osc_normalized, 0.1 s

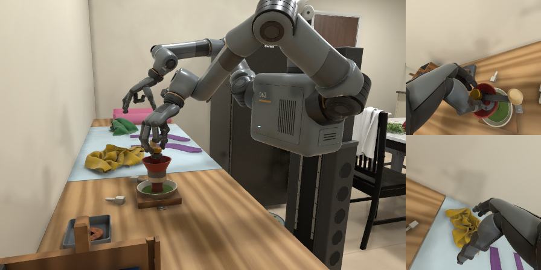R 445 -424 1040, 0 0 -100, 87 -50 -1, 96, tips 17 -13 122, 29 107 123, 6 107 125, -13 41 66. L 499 -120 970, 0 -1 -100, -95 -32 0, 34, tips 17 -21 123, 26 -72 124, 6 -72 125, -13 -40 66. Base. Camera 805 707 1204, -48 -85 -22, -87 49 1

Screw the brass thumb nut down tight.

[0.000, 0.000, 0.000, 0.000, 0.000, 0.000, -0.99, 0.000, 0.000, 0.000, 0.000, 0.000, 0.000, 0.000, 0.000, 0.000, 0.000, 0.000, 0.000, -0.008, 0.000, -0.001, 0.004, 0.005, 0.333, 0.31, -0.003, -0.007, 0.000, 0.000, 0.009, 0.001, 0.000, 0.010, 0.000, 0.000, 0.000, 0.000, 0.000, 0.000, 0.000]
